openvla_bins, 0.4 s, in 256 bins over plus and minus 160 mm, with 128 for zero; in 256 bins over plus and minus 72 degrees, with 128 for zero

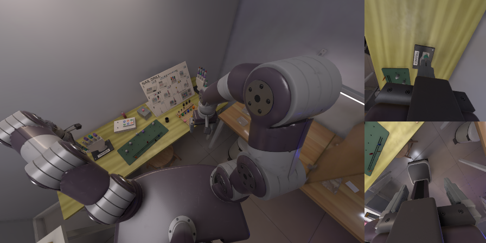R 96 32 646, 0 54 84, 99 -12 8, 94. L -612 149 775, -2 52 86, -62 -68 39, 1. Base. Camera 1676, 0 -54 -84

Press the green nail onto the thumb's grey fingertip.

128 128 128 128 128 128 255 128 129 129 128 128 128 0 128 128 128
